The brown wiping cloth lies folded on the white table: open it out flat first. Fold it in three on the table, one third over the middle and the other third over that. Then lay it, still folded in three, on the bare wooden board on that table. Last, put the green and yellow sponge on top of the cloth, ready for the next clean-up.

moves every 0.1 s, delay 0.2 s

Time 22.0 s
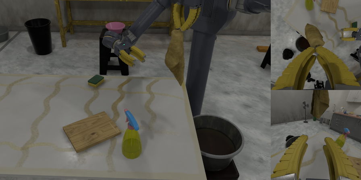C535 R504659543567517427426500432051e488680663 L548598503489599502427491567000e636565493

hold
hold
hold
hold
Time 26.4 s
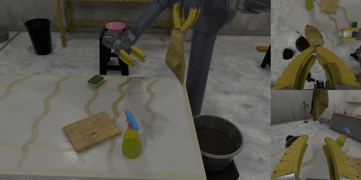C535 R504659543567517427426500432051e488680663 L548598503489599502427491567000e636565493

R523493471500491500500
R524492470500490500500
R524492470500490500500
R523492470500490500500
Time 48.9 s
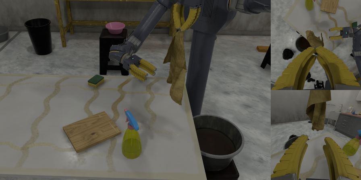C535 R518670528574517435434500425051e495683647 L548598503489599502426491567000e636565493

hold
hold
hold
hold
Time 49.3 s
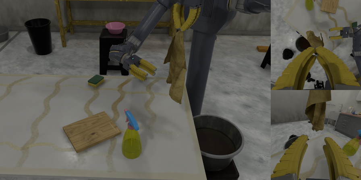C535 R518670528574517435434500425051e495683647 L548598503489599502426491567000e636565493

hold
hold
hold
hold
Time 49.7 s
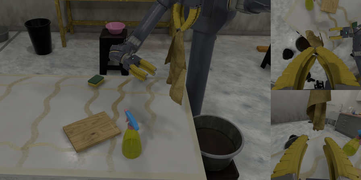C535 R518670528574517435434500425051e495683647 L548598503489599502426491567000e636565493

hold
hold
hold
hold
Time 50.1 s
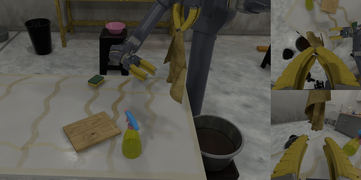C535 R518670528574517435434500425051e495683647 L548598503489599502426491567000e636565493

hold
hold
hold
hold
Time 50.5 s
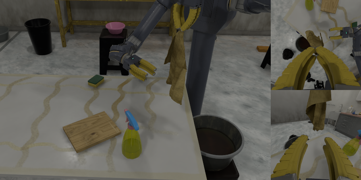C535 R518670528574517435434500425051e495683647 L548598503489599502426491567000e636565493

hold
hold
hold
hold
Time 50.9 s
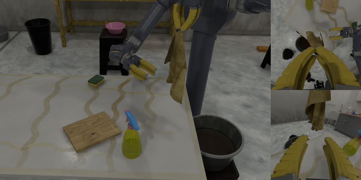C535 R518670528574517435434500425051e495683647 L548598503489599502426491567000e636565493

hold
hold
hold
hold
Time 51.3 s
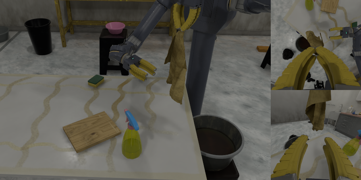C535 R518670528574517435434500425051e495683647 L548598503489599502426491567000e636565493

hold
hold
hold
hold
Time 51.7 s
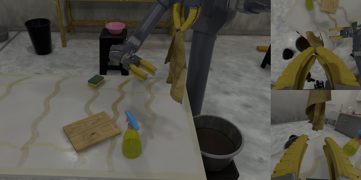C535 R518670528574517435434500425051e495683647 L548598503489599502426491567000e636565493

hold
hold
hold
hold
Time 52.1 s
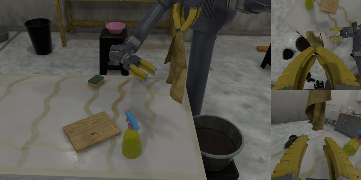C535 R518670528574517435434500425051e495683647 L548598503489599502426491567000e636565493

hold
hold
hold
hold
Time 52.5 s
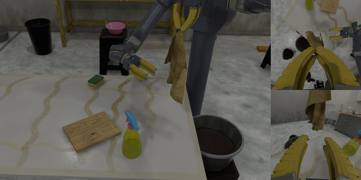C535 R518670528574517435434500425051e495683647 L548598503489599502426491567000e636565493

hold
hold
hold
hold
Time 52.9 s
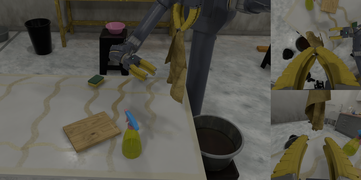C535 R518670528574517435434500425051e495683647 L548598503489599502426491567000e636565493

hold
hold
hold
hold
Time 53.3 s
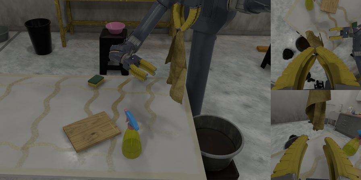C535 R518670528574517435434500425051e495683647 L548598503489599502426491567000e636565493

hold
hold
hold
hold
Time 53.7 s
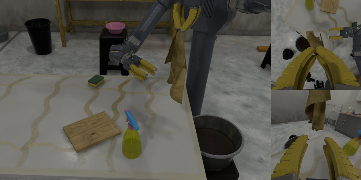C535 R518670528574517435434500425051e495683647 L548598503489599502426491567000e636565493

hold
hold
hold
hold
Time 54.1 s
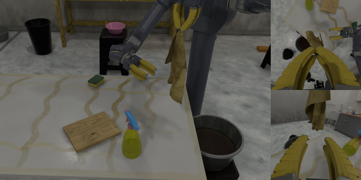C535 R518670528574517435434500425051e495683647 L548598503489599502426491567000e636565493

hold
hold
hold
hold
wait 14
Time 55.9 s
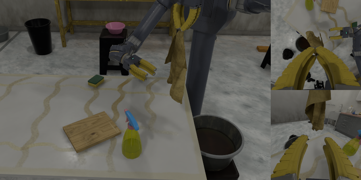C535 R518670528574517435434500425051e495683647 L548598503489599502426491567000e636565493

hold
hold
hold
hold
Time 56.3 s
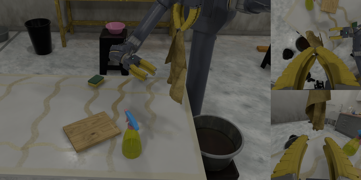C535 R518670528574517435434500425051e495683647 L548598503489599502426491567000e636565493

hold
hold
hold
hold
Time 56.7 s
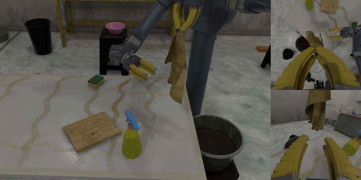C535 R518670528574517435434500425051e495683647 L548598503489599502426491567000e636565493

hold
hold
hold
hold
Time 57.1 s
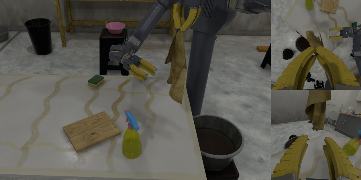C535 R518670528574517435434500425051e495683647 L548598503489599502426491567000e636565493

R508500496500505500500
R517501491500510500500e520515503
R525502488500514500500e529521504
R528501486500516500500e535522503
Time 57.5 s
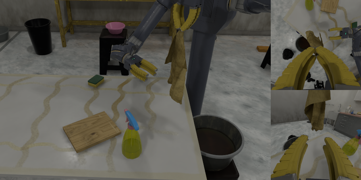C535 R520670527571517432431500428051e496684647 L548598503489599502426491567000e636565493

R529501485500517500500e539522501
R527500484500516500500e541520497
R521500484500511500500
R516500483500506500500
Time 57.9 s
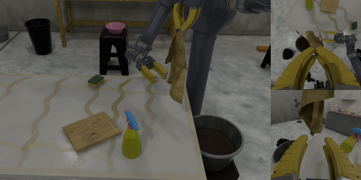C535 R532671520554518418416500445051e510693648 L548598503489599502426491567000e636565493

R513500482
R512500482
R509500483
R508500484
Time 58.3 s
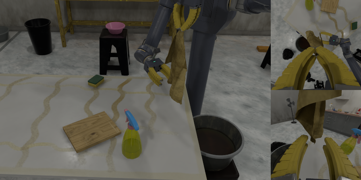C535 R539670513547517414412500452051e521696643 L548598503489599502426491567000e636565493

R505501491
R502500497
R500500500
hold
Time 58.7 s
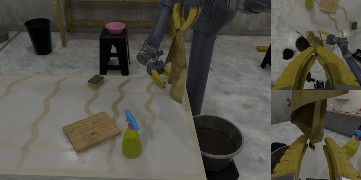C535 R541670508547517414412500452051e523695637 L548598503489599502426491567000e636565493

hold
R501500499500500500460
R502500497500500500460
R501500497500500500460
R500500499
R500500500500500500460
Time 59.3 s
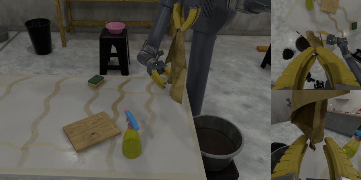C535 R542670507547517414412500452050e523695637 L548598503489599502426491567000e636565493

R500500500500500500470
hold
hold
hold
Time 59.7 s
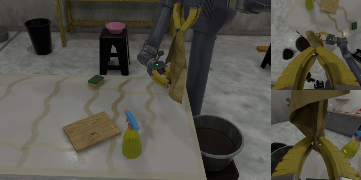C535 R542670507547517414412500452012e523695636 L548598503489599502426491567000e636565493

hold
hold
hold
hold
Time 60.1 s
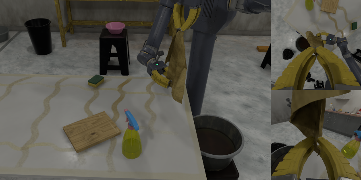C535 R542670507547517414412500452000e523695636 L548598503489599502426491567000e636565493

hold
hold
hold
hold
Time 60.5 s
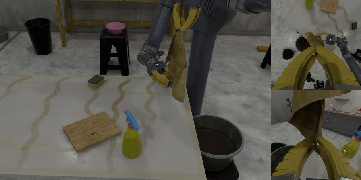C535 R542670507547517413412500452000e523695636 L548598503489599502426491567000e636565493

hold
hold
hold
hold
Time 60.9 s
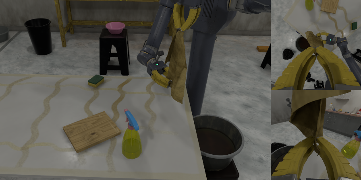C535 R542670507547517414412500452000e523695636 L548598503489599502426491567000e636565493

hold
hold
hold
hold
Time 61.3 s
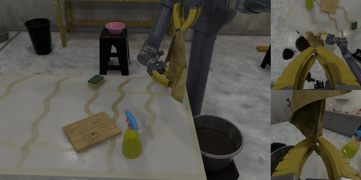C535 R542670507547517414412500452000e523695636 L548598503489599502426491567000e636565493

hold
hold
hold
hold
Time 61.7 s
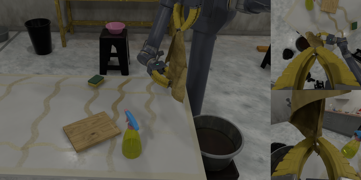C535 R542670507547517414412500452000e523695636 L548598503489599502426491567000e636565493

hold
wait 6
R493498505501500502500e495499502 L497504498499505501500
R486496510503500504500e486496504 L495509496497510502500
R479493514505500506500e475492506 L493513494496514503500
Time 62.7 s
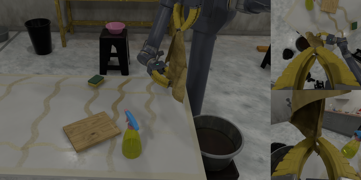C535 R542670507547518414412500452000e523695636 L548598503489599502427491568000e636565493

R476491516506500507500e469489506 L492513494495516503500
R474491517507500508500e467487507 L492514493494517504500
R473491517507501508500 L492515493494518504500
R473491517507501508500 L492516493495517504500
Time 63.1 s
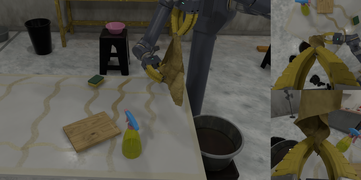C535 R534668512545527415412496452000e515692639 L545603500486599499441492580000e635572492

R473491518506500508500 L491515494495517504500
R473491518506500508500 L491515494495517504500e495530497
R473491518507500507500 L492515494495517504500
R473491517507500507500e470479507 L492516494494517503500
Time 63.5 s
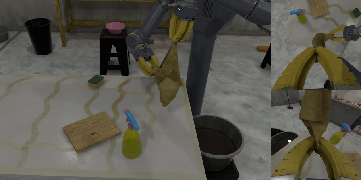C535 R521664521540541418413490453000e500685643 L541610497478598496466497594000e633583490

R473491517507500508500e472478507 L492516496494517503500
R473491516507500508500e472477506 L491517496494517504500
R473491514507501509500 L490518495494517504500
R474492513508501510500 L489521495493517502500
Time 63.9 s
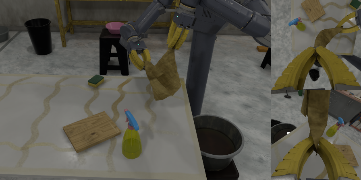C535 R510660528534553422414485452000e488676646 L538617495472596494491503600000e631596489

R476493512509502511500 L488524496492516502500
R476494511509503511500 L487525497491516502500e490535506
R476494510509503512500 L487525497491516502500
R475493510509502512500 L487525498491516502500
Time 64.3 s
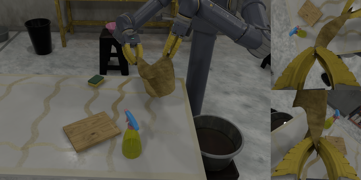C535 R499657534523566429415478452000e476665648 L533626493467594492515514598000e629609491

R475493510509502512500e483473496 L488526498492516502500
R475493510510503511500e485474496 L488526499491516502500
R475493510510503511500 L487525499491516502500
R476493510509503512500 L487525499491516502500
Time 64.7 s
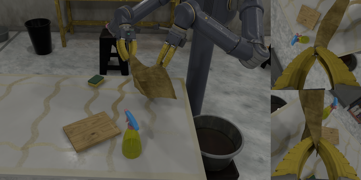C535 R489654538508578437418469452000e468654647 L528637492462592489537526589000e625623494

R476493510509503512500 L488525498492516502500e493532514
R480494508507502509500 L489521499493514502500
R486496505505502506500 L492516499494510501500
R493498503503501504500 L495509500496505501500
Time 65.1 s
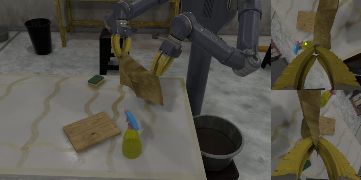C535 R478651543492585448421463451000e463643646 L522647492457589488556537574000e622636499

hold
hold
hold
R500500500
